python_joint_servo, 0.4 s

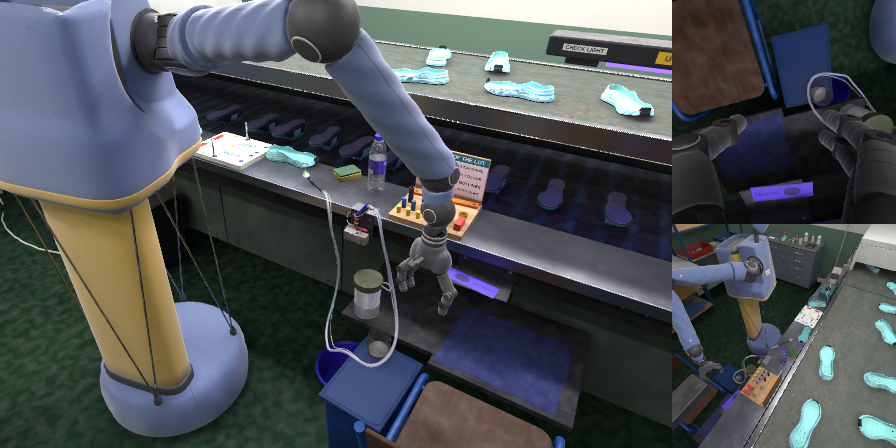R joints 63 127 -118 98 -38 10 4, -32 -924 751, 1 1 -100, 53 85 1, 100, tips 0 -62 177, 15 60 178, -15 60 178. Torso joints 705. Base. Camera -954 -970 1562, 80 25 -55, 31 -95 1
arm.servo_j([1.098, 2.215, -2.064, 1.718, -0.664, 0.168, 0.061])
arm.gripper.move(0.100)
arm.move_thumb(0.000, -0.062, 0.177)
arm.move_index(0.015, 0.060, 0.178)
arm.move_middle(-0.015, 0.060, 0.178)
torso.move(0.705)
base.move(0.000, 0.000, 0.000)

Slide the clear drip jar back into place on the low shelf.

arm.servo_j([1.099, 2.212, -2.067, 1.713, -0.664, 0.171, 0.060])
arm.move_middle(-0.015, 0.061, 0.178)
base.move(0.029, 0.086, 0.010)
